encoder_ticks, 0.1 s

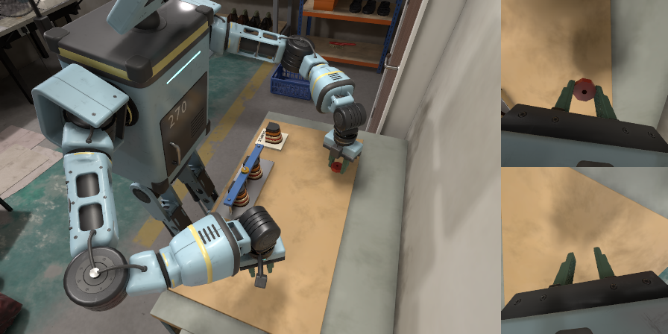R joints 73 54 -80 106 -109 82 107, 420 -284 76, 0 0 -100, -82 -57 0, 35. L joints 85 23 -90 72 79 -81 -63, 539 142 86, 0 0 -100, 92 -39 0, 36. Torso joints 508. Base. Camera 546 -603 840, -27 62 -73, 93 37 -4
2874,2667,1133,3255,812,2980,3265,35,3016,2309,1029,2866,2941,1131,1328,36,508,0,0,2048

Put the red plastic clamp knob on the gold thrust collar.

2874,2667,1133,3255,812,2980,3265,35,3033,2340,1055,3018,2942,1069,1632,27,508,0,0,2048
